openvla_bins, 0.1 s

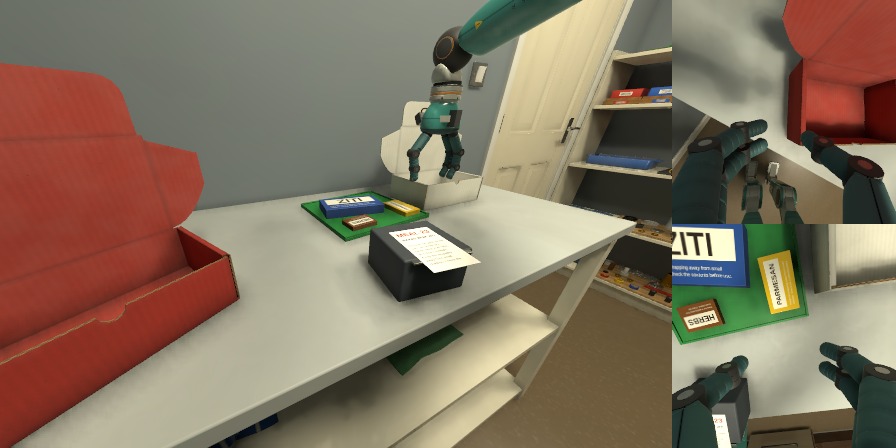R 225 -120 530, 0 90 43, 94 -15 32, 78, tips 0 -48 145, 12 47 147, -12 47 146. L -338 80 76, -15 64 75, 57 -56 60, 36, tips 0 27 145, 12 -26 146, -12 -25 147. Base. Head -46 25. Camera 1069, 0 -91 -42

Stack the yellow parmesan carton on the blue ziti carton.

128 128 128 128 128 128 158 128 128 128 128 128 128 128 128 128 128 128 128 128 128 128 74 128 128 128 128 128 128 128 128 128 128 127 128 128 128
